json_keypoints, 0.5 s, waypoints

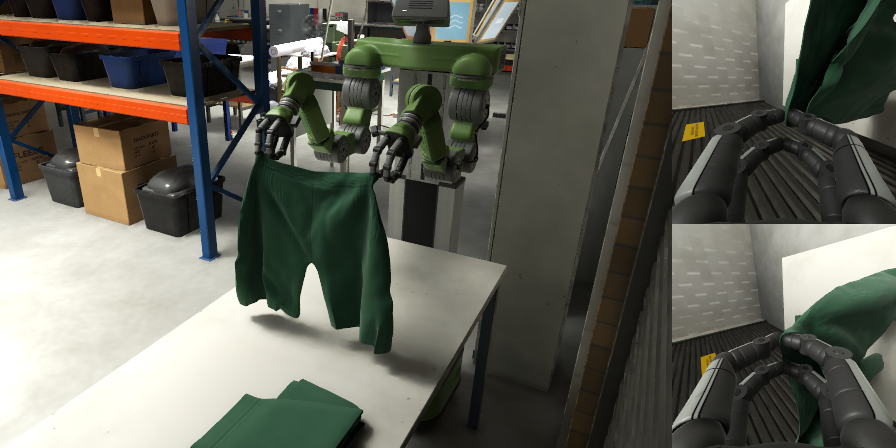R 718 -148 1279, 81 10 -58, -58 0 -81, 0, tips 19 -8 144, 18 5 143, -18 4 142, -18 -5 142. L 711 192 1278, 81 -6 -58, -58 -2 -81, 0, tips 19 9 144, 18 -6 143, -18 -5 142, -18 4 142. Base. Camera 1835 730 1702, -79 -46 -41, -51 86 1
{"right": {"points": [620.7, -159.4, 1348.7, 723.6, -147.7, 1287.2, 711.9, -147.7, 1270.9], "thumb": [18.7, -8.0, 144.3], "index": [18.4, 5.4, 143.2], "middle": [-18.4, 4.0, 142.5], "ring": [-18.4, -5.4, 142.5]}, "left": {"points": [613.8, 199.2, 1348.1, 705.5, 192.0, 1270.3, 717.1, 192.3, 1286.6], "thumb": [18.7, 9.1, 143.9], "index": [18.4, -6.2, 143.3], "middle": [-18.4, -4.9, 142.3], "ring": [-18.4, 4.5, 142.5]}, "base": [0.0, 0.0, 0.000]}

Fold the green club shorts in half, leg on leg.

{"right": {"points": [639.0, -156.9, 1309.1, 741.8, -145.2, 1247.6, 730.2, -145.3, 1231.3], "thumb": [18.7, 16.1, 129.4], "index": [18.4, -26.6, 121.2], "middle": [-18.4, -24.6, 122.9], "ring": [-18.4, 24.9, 122.1]}, "left": {"points": [632.1, 207.6, 1308.8, 723.8, 200.3, 1231.1, 735.4, 200.7, 1247.3], "thumb": [18.3, -13.9, 130.5], "index": [18.4, 25.5, 121.9], "middle": [-18.4, 24.2, 123.0], "ring": [-18.4, -26.3, 121.3]}, "base": [0.4, 0.0, 0.000]}
